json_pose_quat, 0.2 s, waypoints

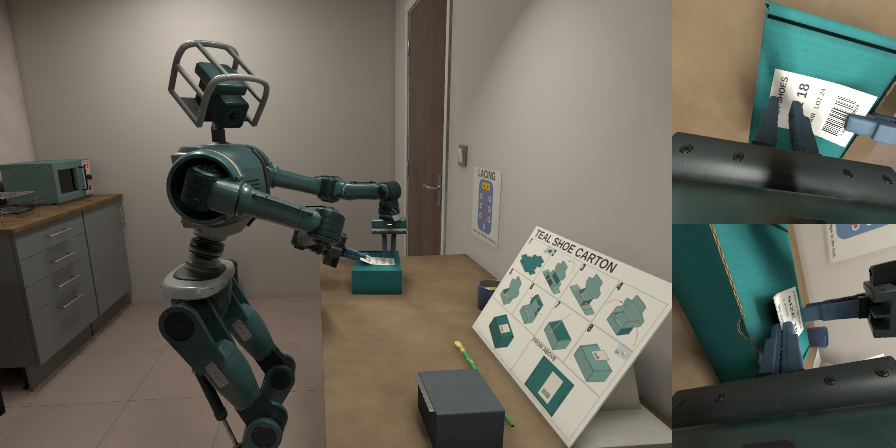R 435 115 97, 93 10 -36, 36 -4 93, 0. L 524 108 107, 0 0 -100, -100 8 0, 14. Base. Camera 381 -1208 507, -2 98 -22, 100 1 -3
{"right": {"position": [0.435, 0.115, 0.097], "rotation": [0.362, 0.574, 0.591, 0.436], "gripper": 0.000}, "left": {"position": [0.524, 0.108, 0.107], "rotation": [0.000, -0.679, 0.734, 0.002], "gripper": 0.014}, "base": [0.000, 0.000, 0.000]}

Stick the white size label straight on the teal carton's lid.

{"right": {"gripper": 0.001}, "left": {"position": [0.524, 0.108, 0.087], "rotation": [0.000, -0.679, 0.734, 0.001]}}
